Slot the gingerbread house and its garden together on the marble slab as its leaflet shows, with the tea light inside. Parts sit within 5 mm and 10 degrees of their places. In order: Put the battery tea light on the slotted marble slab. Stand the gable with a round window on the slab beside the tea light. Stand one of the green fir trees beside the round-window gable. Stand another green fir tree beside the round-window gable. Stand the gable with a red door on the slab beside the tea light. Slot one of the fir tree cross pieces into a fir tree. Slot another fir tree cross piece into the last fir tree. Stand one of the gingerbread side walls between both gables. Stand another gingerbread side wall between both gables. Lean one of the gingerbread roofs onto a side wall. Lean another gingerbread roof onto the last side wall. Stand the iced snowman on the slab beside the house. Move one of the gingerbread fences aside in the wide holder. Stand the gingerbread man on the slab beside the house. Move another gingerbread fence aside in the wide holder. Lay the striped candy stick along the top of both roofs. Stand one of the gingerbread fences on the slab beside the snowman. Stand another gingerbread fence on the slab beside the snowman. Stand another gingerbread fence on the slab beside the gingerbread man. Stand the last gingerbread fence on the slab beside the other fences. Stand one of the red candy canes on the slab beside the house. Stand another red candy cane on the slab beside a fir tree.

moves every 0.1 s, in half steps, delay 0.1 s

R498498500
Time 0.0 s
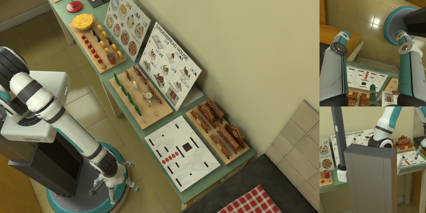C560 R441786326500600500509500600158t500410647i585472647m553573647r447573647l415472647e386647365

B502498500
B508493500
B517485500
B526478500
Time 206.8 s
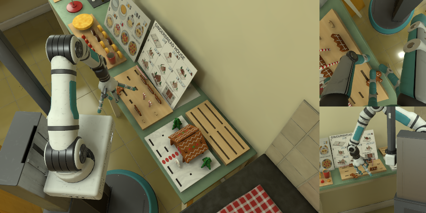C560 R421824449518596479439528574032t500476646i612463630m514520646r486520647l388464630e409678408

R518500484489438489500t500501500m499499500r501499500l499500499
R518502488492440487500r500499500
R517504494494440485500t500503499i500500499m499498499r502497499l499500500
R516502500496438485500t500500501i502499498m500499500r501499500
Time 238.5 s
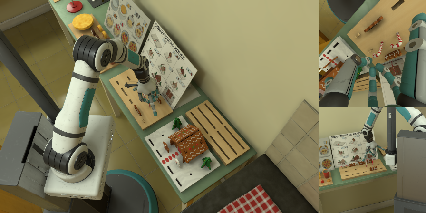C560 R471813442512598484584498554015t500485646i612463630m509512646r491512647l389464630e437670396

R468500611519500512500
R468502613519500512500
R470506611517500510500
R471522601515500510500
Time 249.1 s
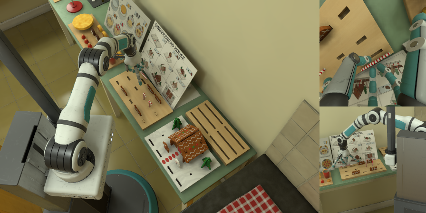C560 R449827503506600504584493553022t500481646i613463629m511515647r489515646l387464629e426706416

R513510522
R505508507
R502504500
R500502498500500500500
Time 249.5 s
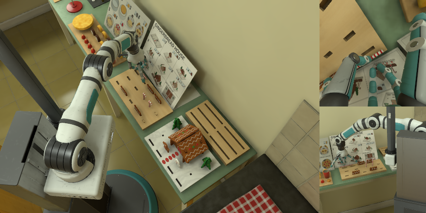C560 R452829508507600505584491553022t500481646i613463629m511515647r489515646l387464629e427716418

hold
hold
hold
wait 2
R498504498
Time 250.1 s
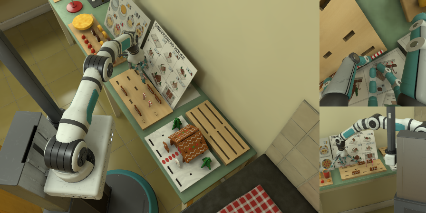C560 R452830508507600505584491553022t500481646i613463629m511515647r489515646l387464629e427717418

R498512498
R498520498
R498524498500498500500
R499520496
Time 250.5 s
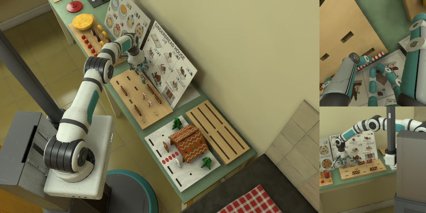C560 R452833509507600504584492553022t500481646i613463629m511515647r489515646l387464629e427720418

R499512496
hold
hold
Rt500500501m499499500r501499500
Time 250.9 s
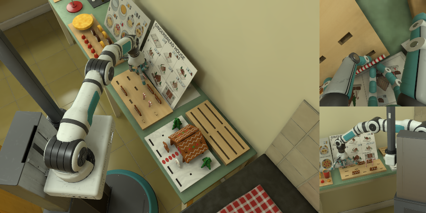C560 R452836509507600504584492554022t500481646i613463629m511515647r489515646l387464629e427723418

Rt500504501m497496500r502496500
hold
Rt500500499m497496500r503496500
Rt500504498m499499499r501499499l501500500
Rt500507497i496501503m498497498r502498498l504501503
Rt500509496i494502505m498497497r502497497l506502505
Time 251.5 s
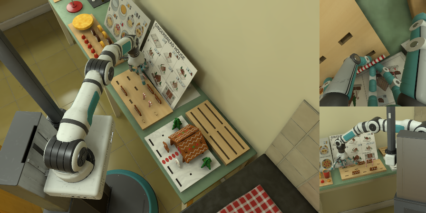C560 R452836509507600504584492554015t500482647i613463629m508511647r492511646l387464629e427723418

Ri494502505l506502505
Ri494502505l506502505
Ri494502505l506502505
Ri494502504r501500500l506502504
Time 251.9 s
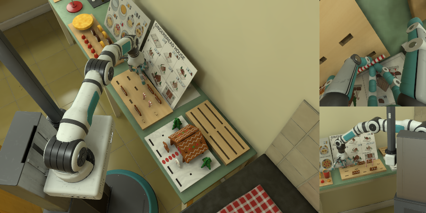C560 R451836508507600504584492554010t500484647i606465635m507508644r493509644l394466635e427723418

Rt500504498i494502504m499500500l506502504
Rt500501500i494502504l507502504
Ri493502504l506502504
R499498496i495502503
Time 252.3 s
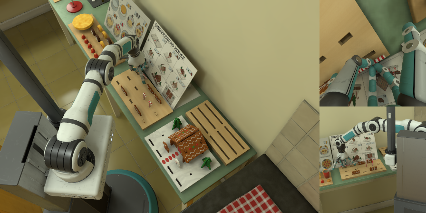C560 R452836509507600504584492554006t500490644i599468640m507508644r493509644l401468640e427723418

R497498496i498501501
R493498493
R485498488i501500499l499500500
R480498483
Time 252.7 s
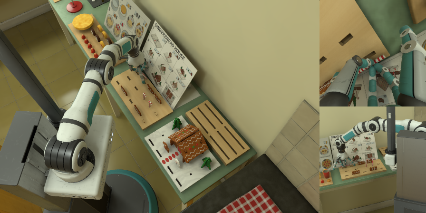C560 R451836508507600505584492554006t500490644i595469642m507509644r493509644l405469642e427722418

R474498481
R470498478i501499500l500500499
R466498478l499499499
R466498478l500499499
